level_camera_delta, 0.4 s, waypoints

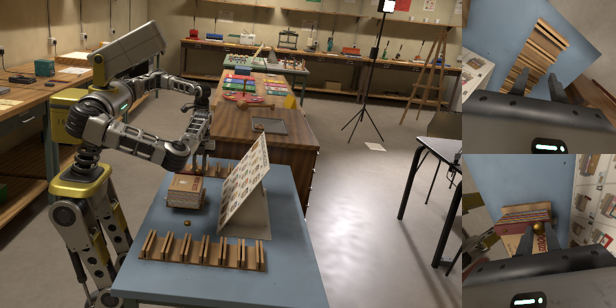R -69 617 1458, 0 100 0, 100 0 8, 24. L -91 569 1729, 0 100 0, -33 0 94, 40. Base. Camera 742, 3 35 94, 100 -10 0

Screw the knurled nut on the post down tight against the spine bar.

R500500500500465500515 L500500500 B500500500
